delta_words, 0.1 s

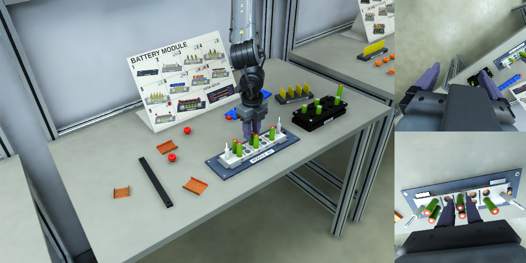R 134 677 890, 1 100 0, 84 -1 55, 28. L 545 398 764, 0 100 0, -95 0 31, 94. Base. Camera 747, -5 59 80, 100 8 0

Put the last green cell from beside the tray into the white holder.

R right 2 up 17 away 1 L right 0
